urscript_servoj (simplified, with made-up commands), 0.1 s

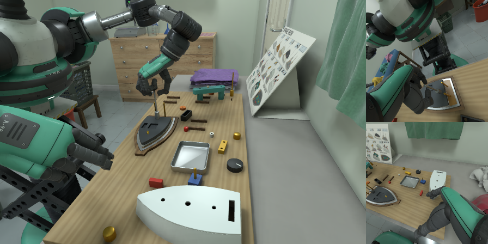R joints 144 105 -119 125 -76 67 -144, 419 -288 153, -17 57 -80, 98 2 -20, 96, tips 15 -9 124, 23 102 126, 7 103 125, -10 40 66, -21 39 60. L joints 119 22 -108 82 142 -94 -109, 444 41 122, 0 1 -100, 96 28 0, 6, tips 17 -32 106, 18 -62 107, 6 -44 68, -10 -41 60, -22 -40 54. Torso joints 174. Base. Camera 669 -533 364, -21 85 -48, 98 21 -4
right: servoj([2.5071, 1.8297, -2.0832, 2.1883, -1.3238, 1.1690, -2.5158])
right: rq_move(0)
right: set_thumb([0.015, -0.009, 0.124])
right: set_index([0.023, 0.102, 0.126])
right: set_middle([0.007, 0.103, 0.125])
right: set_ring([-0.010, 0.040, 0.066])
right: set_little([-0.021, 0.039, 0.060])
left: servoj([2.0851, 0.3922, -1.8852, 1.4326, 2.4790, -1.6428, -1.9078])
left: rq_move(239)
left: set_thumb([0.017, -0.032, 0.106])
left: set_index([0.018, -0.062, 0.107])
left: set_middle([0.006, -0.044, 0.068])
left: set_ring([-0.010, -0.041, 0.060])
left: set_little([-0.022, -0.040, 0.054])
set_torso([0.174])
set_base([0.000, 0.000, 0.0000])

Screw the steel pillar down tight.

right: servoj([2.5075, 1.8304, -2.0826, 2.1895, -1.3242, 1.1695, -2.5151])
right: set_index([0.024, 0.103, 0.126])
right: set_middle([0.006, 0.103, 0.125])
left: servoj([2.1038, 0.5734, -1.8865, 1.6015, 2.4885, -1.3484, -1.5095])
left: set_middle([0.006, -0.044, 0.072])
left: set_ring([-0.010, -0.041, 0.063])
left: set_little([-0.021, -0.039, 0.058])
set_base([0.000, 0.000, 0.0002])
